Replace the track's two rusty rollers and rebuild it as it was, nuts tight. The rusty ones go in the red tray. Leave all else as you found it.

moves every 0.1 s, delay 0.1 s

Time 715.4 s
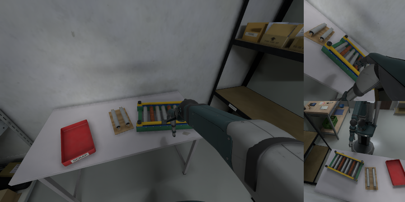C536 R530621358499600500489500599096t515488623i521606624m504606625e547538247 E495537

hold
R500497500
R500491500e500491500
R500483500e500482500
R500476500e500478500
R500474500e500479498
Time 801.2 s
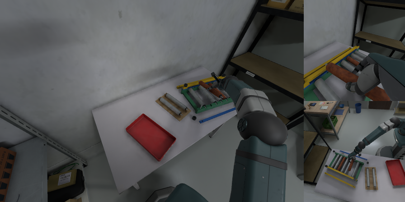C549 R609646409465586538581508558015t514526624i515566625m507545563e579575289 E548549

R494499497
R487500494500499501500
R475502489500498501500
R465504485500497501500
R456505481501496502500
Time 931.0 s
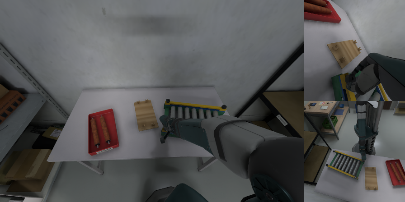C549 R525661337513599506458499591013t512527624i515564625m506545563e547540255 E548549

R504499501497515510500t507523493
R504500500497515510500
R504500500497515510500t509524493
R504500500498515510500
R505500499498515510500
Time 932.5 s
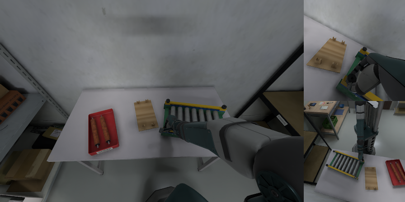C549 R525660338474596504514499599013t511527624i517564626m506545562e549540255 E548549

R504501498502514512500
R504501497503514513500
R504501497504514513500
R504501497505513513500
R504501497505512513500t510522493
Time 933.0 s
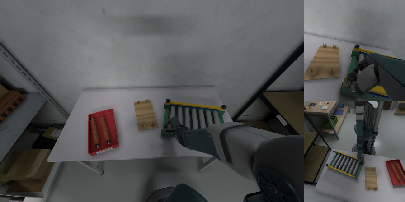C549 R526661337457588518536499593012t515528624i517564626m506545562e549540255 E548549

R504501498505510512500
R504501498504508509500t509516495i501483494
R503501499502505505500t503505499i500494498
Rt500499500i500501500
Rt500496500i500503500
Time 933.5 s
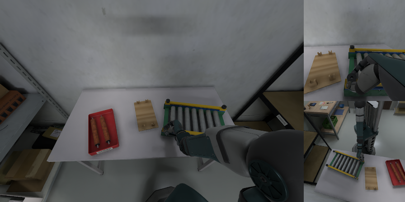C549 R526661337447579529548500588012t514528623i516566626m506545562e549542258 E548549

Rt501495500i501504500
Rt501490500i500509499m500499505
Rt501494501i499507500m500499506
Ri499504500m500500507
Ri499500500m500500506
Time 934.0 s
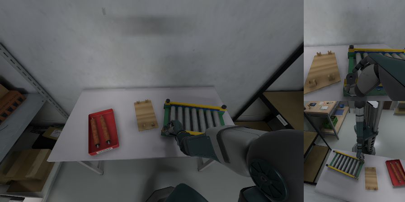C549 R526661337447579530549500587026t515519624i516575626m506544567e549542258 E548549

Rm500500505
Rm500500504
Rm500500502
hold
R500499500
R500494500
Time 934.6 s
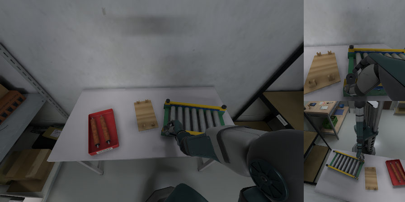C549 R526661337447579530549500587026t515519624i515575626m506544574e549542258 E548549

R502488500t501499500i500501500
R508488500500501499500
R517490501500502497500t500499500
R530495502499503494500
R542497503498504492500
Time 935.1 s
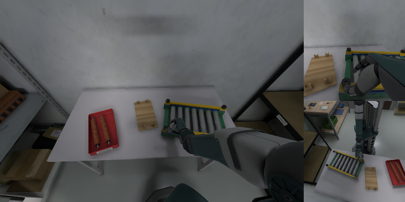C549 R531656338450581530550499587027t515518624i515575626m506544574e551539253 E548549

R550499504497504491500
R553500504497505491500
R554500504497505491500
R555500503496504491500
R556500501495504491500
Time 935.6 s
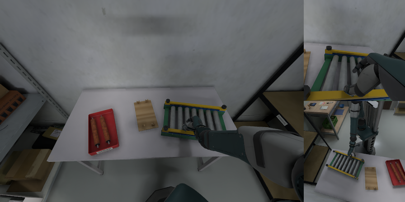C549 R557656340465589529556495583027t515518624i515576626m506544574e558538251 E548549

R556500498495504491500
R555500496495503492500
R555500493495503492500
R555500490495503492500
R555501488494503493500
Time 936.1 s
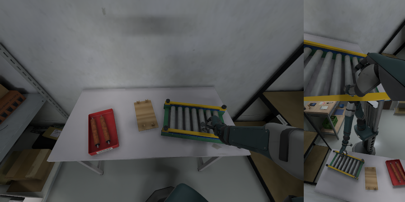C549 R586656338480595523560494580027t515518624i515576626m506544574e565539251 E548549

R554501486494503493500
R553501483494503494500
R552500480493503494500
R552500479493503494500
R552500479493503495500
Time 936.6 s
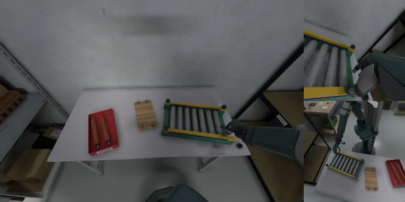C549 R613657330492599512564496577027t515518624i515576626m506544574e573539250 E548549

R551503479493502495500
R547511480494502496500
R541521483495501497500
R529532487496501498500
R517537492
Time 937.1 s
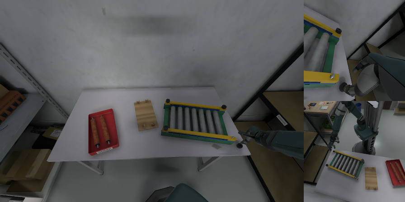C549 R636663321499600501566500575027t515518624i515576626m506544574e582543251 E548549

R508530496499500499500
R503519498
R501509498
hold
hold
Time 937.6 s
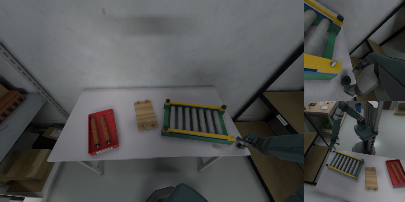C549 R639675319500600500566500575027t515518624i515576626m506544574e590549258 E548549

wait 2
R500503500
R500507500
R500511501
R500513501
R500512500
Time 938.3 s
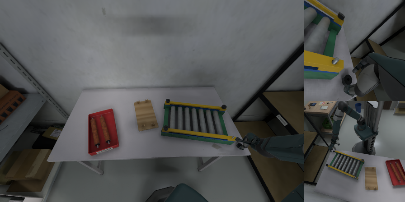C549 R639677319500600500566500575027t515518624i515576626m506544574e591551259 E548549

R500509500
R500505500
hold
hold
Rt500505500i500495500
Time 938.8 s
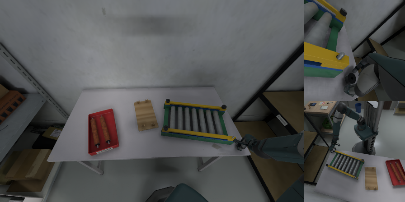C549 R639681319500600500566500575027t515518624i515576626m506544574e593553261 E548549

hold
Rt500505500i500494500
Rt500504500i500494500
Rt500504500i500494500
Rt500504500i500494500
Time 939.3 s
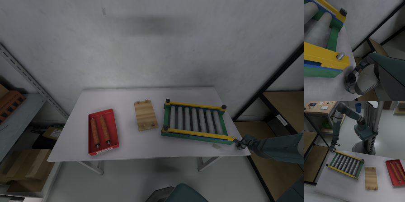C549 R639681319500600500566500575017t515524624i515568626m506544574e593553261 E548549

Rt500504500i500494500
Rt500503499i500495499
Rt501511497i502489496m500500498
Rt502518495i503483494m500500497
Rt502520494i503482493m500500497
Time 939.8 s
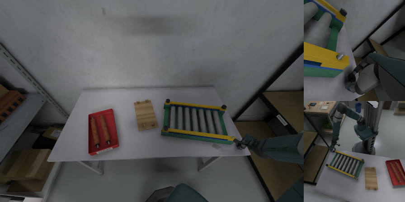C549 R639681319500600500566500575013t515526624i516564625m506544573e593553261 E548549

Rt501520494i502481493m500500497
Rm500500497
Rm500500497
Rm500500497
R500499500
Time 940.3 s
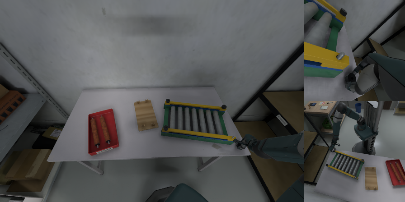C549 R639681319500600500566500575012t515526624i515563625m507544568e593553261 E548549

R500494500m500500497
R500486500
R500472499m500500497
R498461500
R493457502500499500500
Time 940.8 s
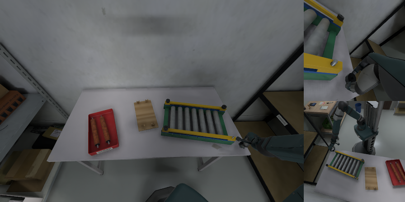C549 R639673319500600500566500575012t515526624i515563625m507544564e590550258 E548549

R487460504500497500500
R480470506500496500500
R475480508500495500500
R474488509500494500500
R474492508500494500500
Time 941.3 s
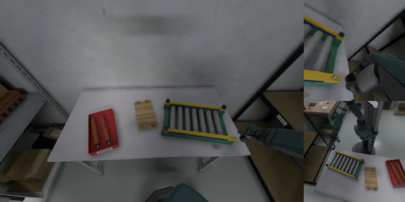C549 R630657322500600500561499579012t515526624i515563625m507544563e579541249 E548549

R479494507500495500500
R484496505500497501500
R490498504500498501500
hold
hold
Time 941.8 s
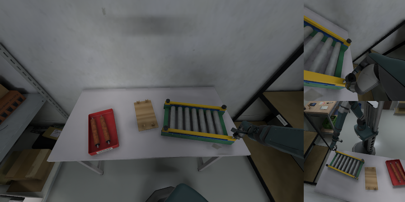C549 R622654324500600500556500583012t515526624i515563625m507544563e575539247 E548549

hold
R500502500
R501505500
R501508500
R501509500500500500500
R500508500
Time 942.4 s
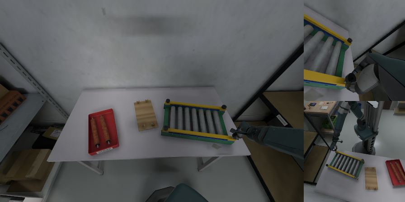C549 R622657324500600500556500583012t515526624i515563625m507544563e576539248 E548549

R500507500
R500506500
R501505500t501515496i502486496m500501499
Rt500505499i501495499m500501500
Rt500499500i500501500m500499500
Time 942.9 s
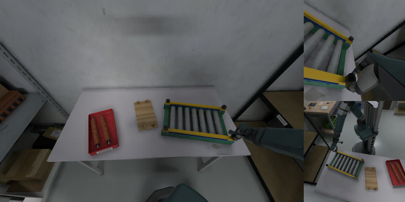C549 R622660324500600500556500583013t515526624i515563625m507545563e577541251 E548549

Rt500497500i500503500m500499501
Rt500496500i500505500
Rt500492500i500512500m500499505
R500500500t500494500i500509500m500500506
Rt500497500i500505500m500500506
Rm499500506
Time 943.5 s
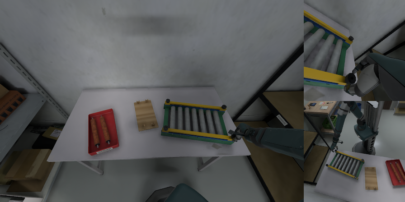C549 R622660324500600500556500583026t515518624i515574625m507543568e577541251 E548549

Rt500501500
hold
Rm500501501
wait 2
Rt500488500i500512500m500500501
Rt500486500i500514500
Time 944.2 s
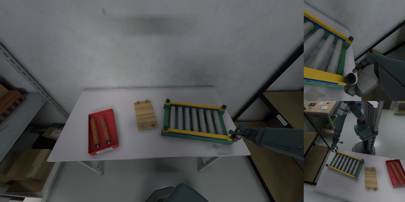C549 R622660324500600500556500583026t515518624i515575625m506544574e577541251 E548549

hold
hold
hold
hold
R498500498
R495500494
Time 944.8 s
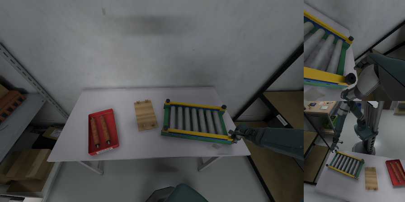C549 R622660324500600500556500583047t515504624i515589625m506544574e577541251 E548549

R493499492
R493499491
R495500489
R499500484500502500500
R501500482500503500500
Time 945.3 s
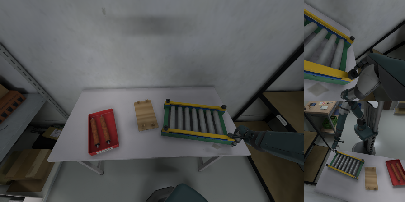C549 R619660320500600500556500583047t515504624i515589625m506544574e575539248 E548549

R499500482
R495500484
R491500486i501495500
R487500491i502494501
R483500497500497500500i502494501
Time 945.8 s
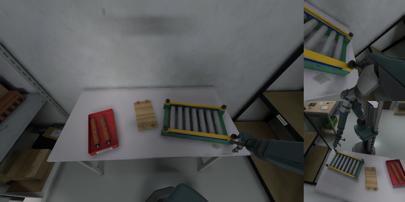C549 R618660312500600500558500581049t515504624i513592625m506544574e573537243 E548549

R483500504499496500500
R487500511499495500500
R493500515500496500500i501502500
R499500517i501503500
R505500516i500505500
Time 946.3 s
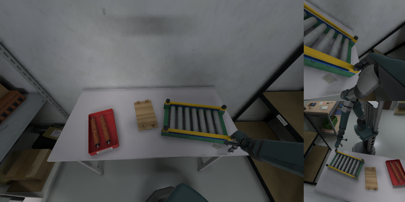C549 R612660314500600500553500585045t515504624i516584626m506544574e571537243 E548549

R510500514i499507499
R513500508500501500500i498507499
R516500502500503500500i498507499
R516500495500504500500i497504499
R513500490500504500500i498501500
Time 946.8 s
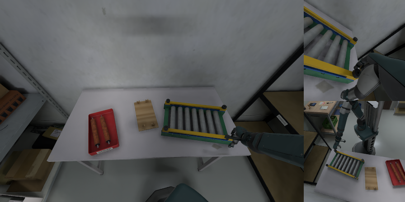C549 R616660319500600500554500584048t515504624i516591625m506544574e574539247 E548549

R507500487500503500500i498499500
R502500484500503500500i499497500
R497500484i500496501
R492500486500500500500i500494501
R487500491500498500500i501493501
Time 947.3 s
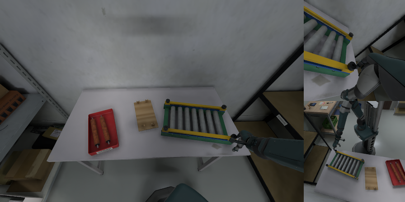C549 R619660313500600500558500581050t515504624i513594624m506544574e574538244 E548549

R484500496500497500500i502493501
R484500504500496500500i503496501
R487500511500496500500
R493500515500496500500i502501500
R499500516i501503499
